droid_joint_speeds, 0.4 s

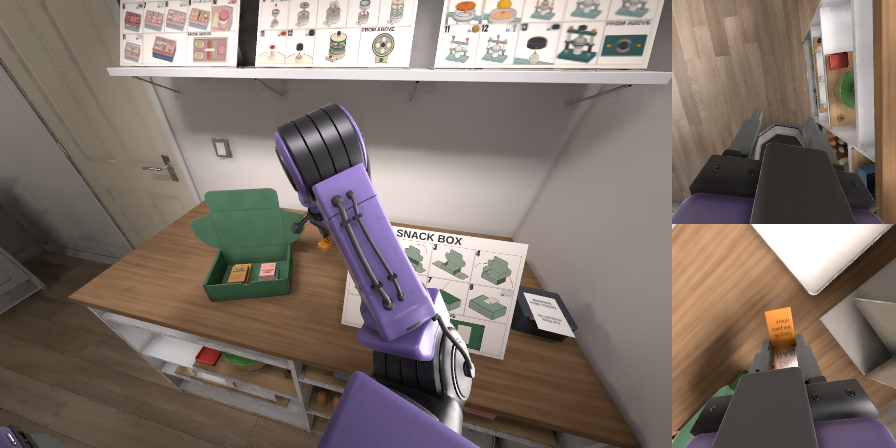R joints 146 6 -40 102 14 -47 77, 410 -565 136, -7 -29 -95, -98 21 1, 33. L joints 108 44 82 118 -66 -98 105, 484 112 166, 34 0 -94, -1 -100 0, 60. Torso joints 747. Base. Head -59 36. Camera 95 -75 619, 42 -69 -59, -86 -52 0

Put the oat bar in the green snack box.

[-0.01, -0.26, 0.45, 0.03, -0.03, 0.10, -0.15, 0.70, 0.00, 0.00, 0.00, 0.00, 0.00, 0.00, 0.00, 0.36, 0.000, 0.000, 0.000, 0.000, 0.00, 0.00]
